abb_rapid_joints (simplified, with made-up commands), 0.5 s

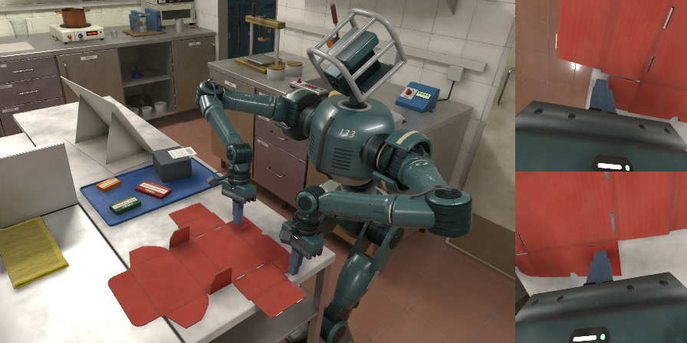R joints 105 35 -110 118 -93 61 -100, 414 -68 20, 18 21 -96, 6 -98 -20, 0. L joints 106 49 -113 122 -97 73 -105, 411 183 14, 19 1 -98, 2 -100 -1, 0. Torso joints 342. Base. Camera 979 722 751, -54 -68 -50, -79 61 3
T_ROB_R: MoveAbsJ [104.7,35.2,-110.0,117.5,-93.1,61.0,-99.7], v10, fine, tool0;
T_ROB_R: g_MoveTo 0.0;
T_ROB_L: MoveAbsJ [106.1,48.6,-112.6,122.5,-97.2,73.1,-105.0], v10, fine, tool0;
T_ROB_L: g_MoveTo 0.0;
Set_torso [342.3];
Set_base [0.0,0.0,0.0];

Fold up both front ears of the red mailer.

T_ROB_R: MoveAbsJ [104.0,34.8,-111.3,117.1,-93.9,59.5,-99.5], v20, fine, tool0;
T_ROB_R: g_MoveTo 0.4;
T_ROB_L: MoveAbsJ [106.1,51.4,-109.7,122.5,-93.7,70.8,-108.6], v40, fine, tool0;
T_ROB_L: g_MoveTo 0.3;
Set_base [0.0,-0.1,0.0];
